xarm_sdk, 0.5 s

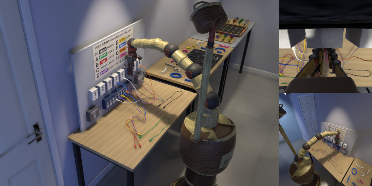R 815 37 275, 3 2 -100, 30 -95 -1, 10. Base. Camera -832 1452 1453, 62 -57 -54, -67 -74 1
arm.set_servo_cartesian([815.5, 36.9, 275.1, -179.4, -1.9, 17.6])
arm.set_gripper_position(66)
base.move(0.0, 0.0, 0.0)

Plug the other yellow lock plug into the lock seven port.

arm.set_servo_cartesian([820.6, 38.1, 274.9, -179.6, -2.9, 17.6])
arm.set_gripper_position(164)
base.move(-0.1, 0.0, 0.0)
